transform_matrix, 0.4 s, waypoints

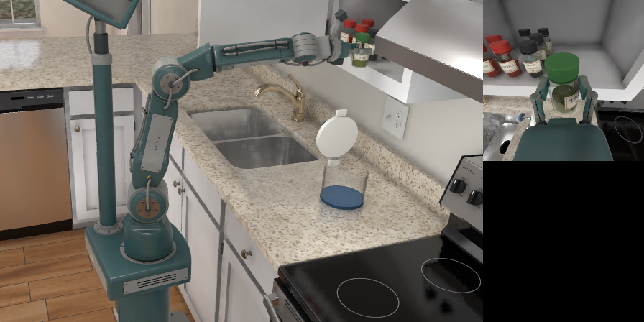R 609 -127 533, 100 1 -7, 1 -100 1, 44. Camera -442 -1406 930, 43 79 -43, 89 -45 6
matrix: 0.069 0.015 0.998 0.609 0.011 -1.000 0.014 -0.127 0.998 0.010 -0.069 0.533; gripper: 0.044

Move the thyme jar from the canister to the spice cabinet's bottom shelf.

matrix: 0.067 0.013 0.998 0.613 0.009 -1.000 0.012 -0.127 0.998 0.008 -0.067 0.542; gripper: 0.035
